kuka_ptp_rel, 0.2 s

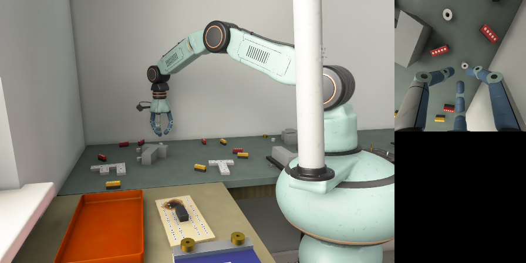R joints -5 54 56 -1 62 55, 642 61 67, 0 0 -100, 66 -75 0, 26, tips 0 -21 147, 18 10 146, -18 10 147. Torso joints 280. Base. Camera -327 775 381, 70 -67 -25, -70 -72 0

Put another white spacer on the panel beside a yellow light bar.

PTP_REL {A1 0.32, A2 2.44, A3 -2.04, A4 0.04, A5 -0.44, A6 -0.33}
GRIP(26.4)
SET_base({forward 0.3, left -0.2, turn_left 0.00})
